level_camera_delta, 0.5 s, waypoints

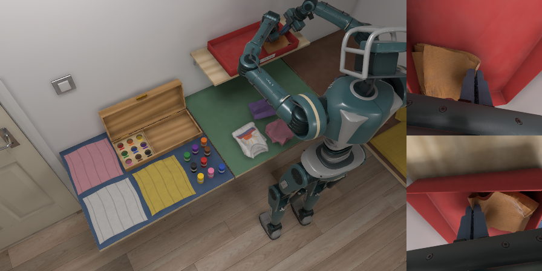R 435 1176 1400, -42 90 10, 48 32 -82, 2. L 354 1180 1351, 12 91 40, -48 -30 82, 3. Base. Camera 1570, 2 84 54, 100 -2 0

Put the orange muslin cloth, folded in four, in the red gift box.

R496507512503500502498 L497507512502500501501 B500500500
